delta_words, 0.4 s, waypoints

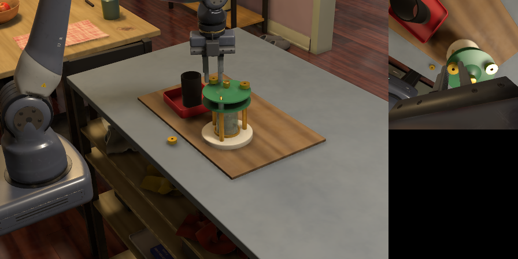R 21 675 1359, 0 100 0, 100 0 -1, 23. Base. Camera 842, -2 52 85, 100 4 0

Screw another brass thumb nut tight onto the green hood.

R right 0 cw 51 close 23 B500500500
